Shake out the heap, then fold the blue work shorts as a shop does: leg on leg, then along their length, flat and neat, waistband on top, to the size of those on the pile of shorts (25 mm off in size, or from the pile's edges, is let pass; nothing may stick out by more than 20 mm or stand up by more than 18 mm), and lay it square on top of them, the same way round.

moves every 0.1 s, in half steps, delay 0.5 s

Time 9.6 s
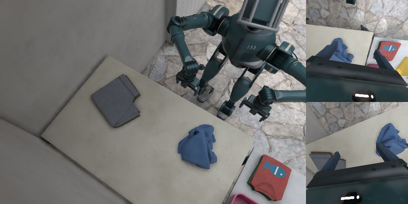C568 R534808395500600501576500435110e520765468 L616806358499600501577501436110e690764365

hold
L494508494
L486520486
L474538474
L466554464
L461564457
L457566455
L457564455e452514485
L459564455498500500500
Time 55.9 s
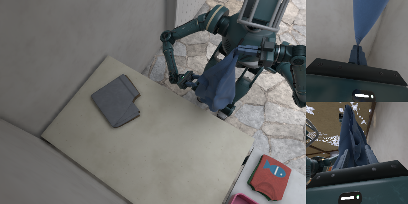C568 R552796400553428455435499424047e512834498 L577708391405515527473499404003e664765361

R500500500
R500500500
hold
R500500500500500500483
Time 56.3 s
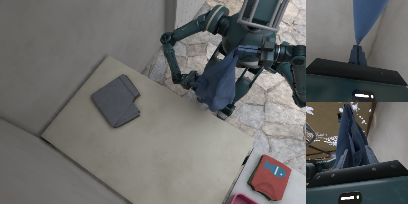C568 R555790397554428456436499424047e511832495 L577708391405515527473499404003e664765361

hold
R502498498500500500471
hold
hold
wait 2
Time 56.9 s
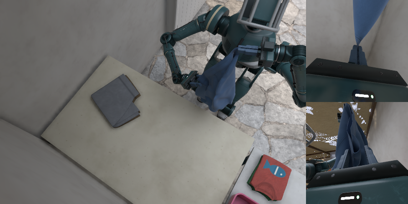C568 R555790397553428456436499424031e511832495 L577708391405515527473499404003e664765361

hold
hold
hold
hold
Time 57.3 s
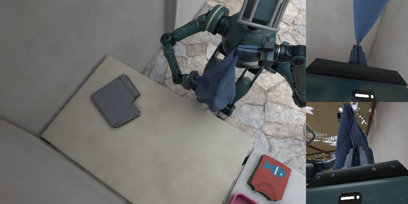C568 R555790397553428456436499424015e511832495 L577708391405515527473499404003e664765361

hold
hold
hold
hold
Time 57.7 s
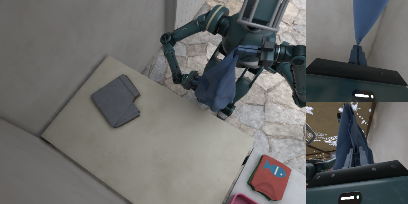C568 R555790397553428456436499424015e511832495 L577708391405515527473499404003e664765361

hold
hold
hold
hold
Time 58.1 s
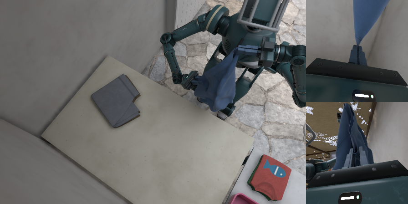C568 R555790397553428456436499424015e511832495 L577708391405515527473499404003e664765361

hold
hold
hold
hold
hold
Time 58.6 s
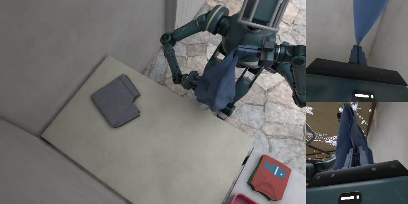C568 R555790397553428456435499424015e511832495 L577708391405515527473499404003e664765361

hold
hold
hold
hold
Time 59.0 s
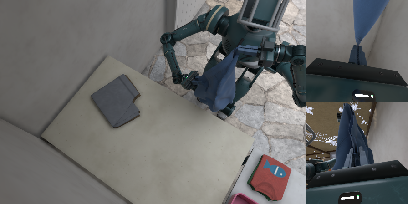C568 R555790397553428456435499424015e511832495 L577708391405515527473499404003e664765361

hold
hold
hold
hold
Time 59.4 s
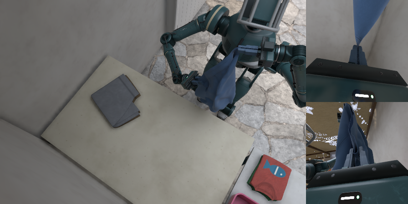C568 R555790397553428456436499424015e511832495 L577708391405515527473499404003e664765361

hold
hold
hold
hold
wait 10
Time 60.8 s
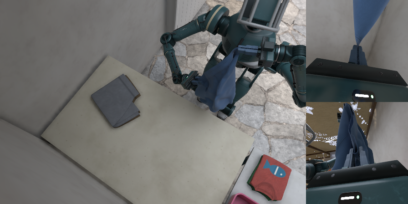C568 R555790397553428456436499424015e511832495 L577708391405515527473499404003e664765361

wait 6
R500500500500500500492
R500500500500500500492
R500500500500500500493
hold
R500500500500500500495
R500500500500500500495
hold
hold
hold
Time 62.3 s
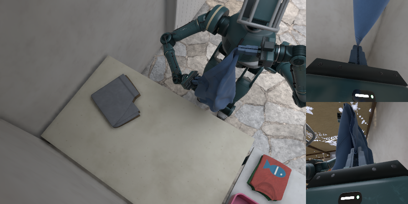C568 R555790397553428456435499424009e511832495 L577708391405515527473499404003e664765361

hold
hold
hold
hold
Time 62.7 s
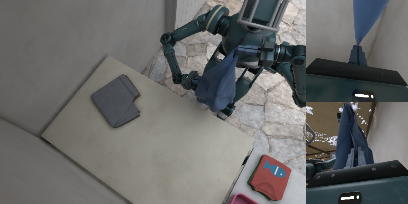C568 R555790397553428455435499424008e511832495 L577708391405515527473499404003e664765361

hold
R490490506504502502500 L502500494500498500500
R478478512506504506500 L504502488500496498500
R464466520510506510500 L508504478500492496500
R456458523514508512500 L510506470500488494500
R452454523516510512500 L512506466500488492500
R454454523514510512500 L510508468498488492500
R456454519514510514500e483436550 L508508466498488494500
R456452517514510514500 L508508464500488494500
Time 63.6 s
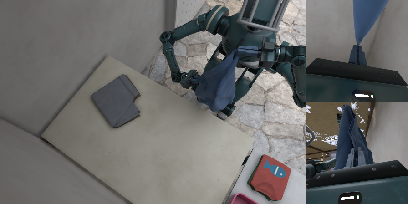C568 R552787398555431452434500425008e509828499 L577709390405516525475499403003e665764361

R460452513514510514500 L508508464500488492500
R464454510514510512500 L508510466500486492500
R468454506516510512500 L506512466498486494500
R474454502516510512500 L506510466498488494500
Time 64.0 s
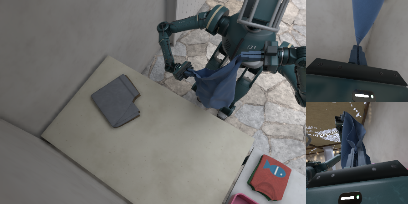C568 R541777403557443440428501430008e504816511 L579710382404522515484500401003e668764362

R480454496516510514500 L506510464500488494500
R482454492518512514500 L506512464500486492500
R486454490522514512500 L506512464500484494500
R486454488526516512500 L504512464500482494500
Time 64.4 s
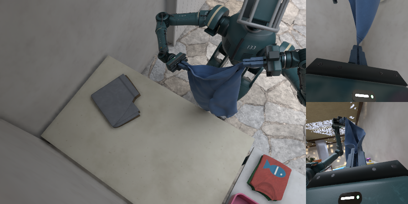C568 R534768405557454432424501435008e503804517 L581712375404527507493501400003e670763362

R484454486526516512500 L504512464502484494500
R484452486526516512490 L502514462502484494500
R484454486526516510500 L502516462500484494500
R486452488526516512500 L502516462500482494500
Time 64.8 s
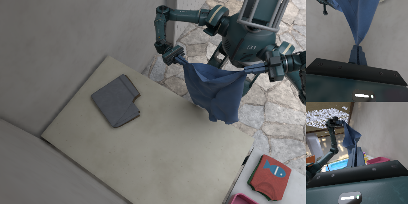C568 R530758404556469423419501441003e503793519 L582715368405532498502500400003e672763362

R484454488526516512500e528414494 L502516462502482494500
R484452488526518512500 L501516460502484494500
R484452488526518512500 L501518460500484494500
R484452486526516512500 L501520460500484494500
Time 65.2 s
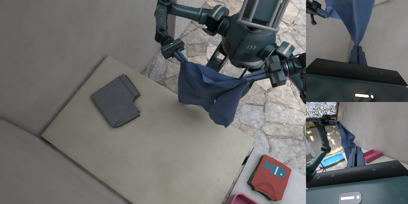C568 R526749401548489413413503451003e506778520 L583718360407536488514501401003e673763363

R482452486526516512500 L499520460500482494500
R482452486526516510500 L499518460502484494500
R486462490522514508500 L498516470502488496500
R492472494514510508500 L500512478500490496500
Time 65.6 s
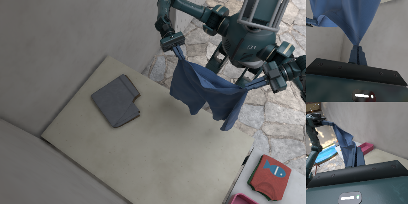C568 R523738398536513408407503464003e512760518 L583722351412540476527501404003e673762363

R494486498508506504500 L500506488
R498494500
hold
hold
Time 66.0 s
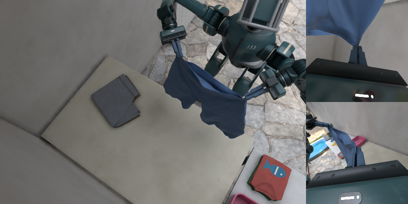C568 R519729396526530408404502473003e520747510 L583725344416544468536501407003e673763362

hold
hold
hold
hold
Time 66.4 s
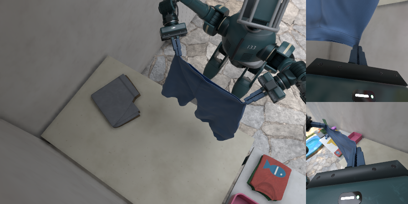C568 R519727395522536409403501477003e522745508 L582727341418545465539500408003e672763362

hold
hold
hold
hold
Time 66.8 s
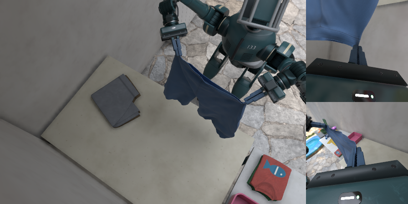C568 R519727395522535409403501476003e522745508 L583727341418545465539500408003e672763362

hold
hold
hold
hold
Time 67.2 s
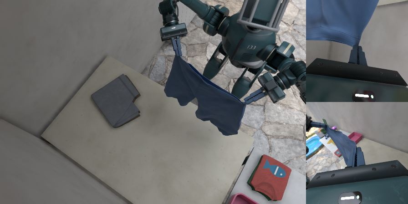C568 R519727395522535409403501476003e522745508 L583727341418545465539500408003e672763362

hold
hold
hold
hold
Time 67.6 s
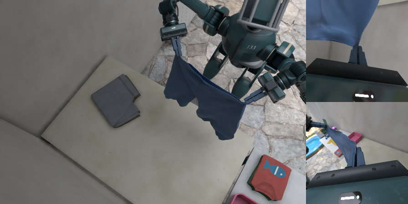C568 R519727395522535409403501476003e522745508 L583727341418545465539500408003e672763362

hold
hold
hold
hold
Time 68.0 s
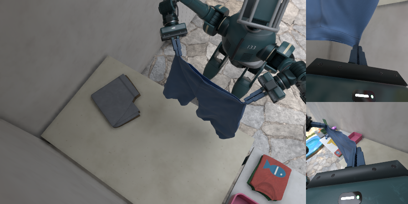C568 R519727395522535409403501476003e522745508 L583727341418545465539500408003e672763362

hold
hold
hold
hold
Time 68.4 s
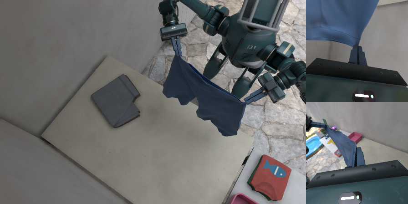C568 R519727395522535409403501476003e522745508 L583727341418545465539500408003e672763362

hold
hold
hold
hold
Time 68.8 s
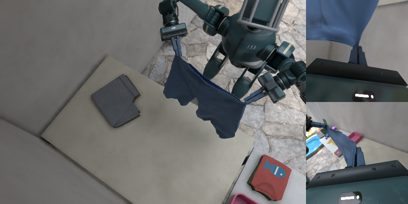C568 R519727395522535409403501476003e522745508 L583727341418545465539500408003e672763362

hold
hold
hold
hold
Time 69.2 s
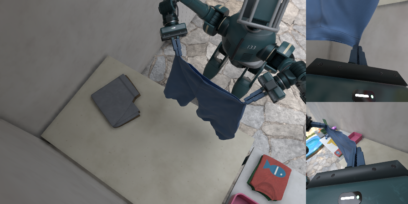C568 R519727395522535409403501476003e522745508 L583727341418545465539500408003e672763362

hold
hold
hold
hold
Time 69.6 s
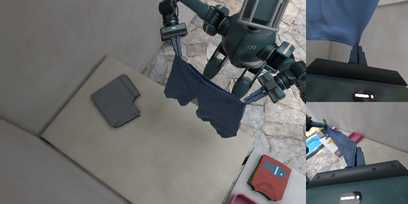C568 R519727395522535409403501476003e522745508 L583727341418545465539500408003e672763362

hold
hold
hold
hold
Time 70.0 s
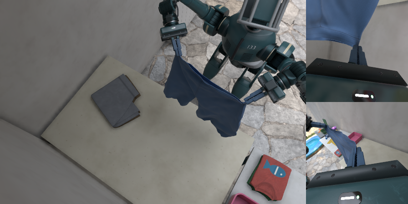C568 R519727395522535409403501476003e522745508 L583727341418545465539500408003e672763362

hold
hold
hold
hold
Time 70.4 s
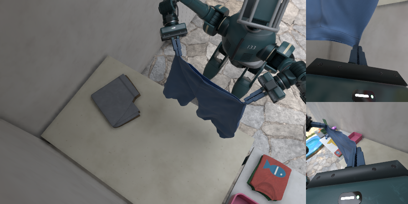C568 R519727395522535409403501476003e522745508 L583727341418545465539500408003e672763362

hold
hold
hold
hold
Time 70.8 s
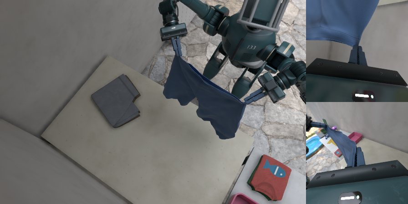C568 R519727395522535409403501476003e522745508 L583727341418545465539500408003e672763362

hold
hold
hold
hold
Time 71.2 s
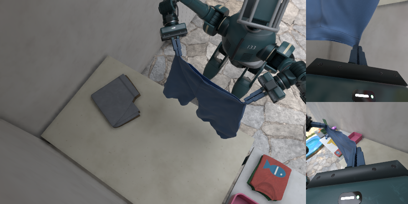C568 R519727395522535409403501476003e522745508 L583727341418545465539500408003e672763362

hold
hold
hold
hold
